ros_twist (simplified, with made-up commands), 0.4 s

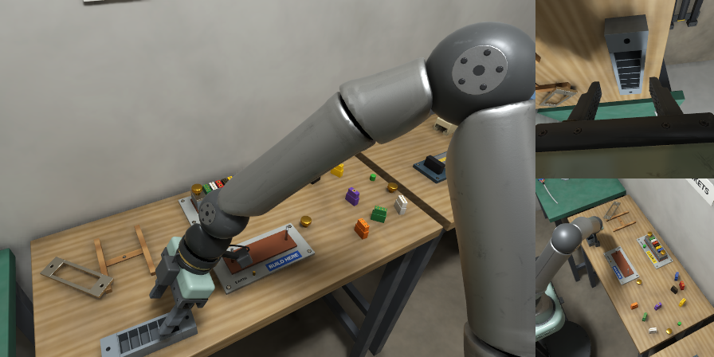R 441 291 71, 4 55 -83, -100 6 0, 63. Camera 83 303 632, 66 -40 -64, -49 -87 3

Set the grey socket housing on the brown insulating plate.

twist: {linear: {x: -0.013, y: 0.043, z: -0.034}, angular: {x: 0.00, y: 0.00, z: 0.00}}
gripper: {position: 0.063}
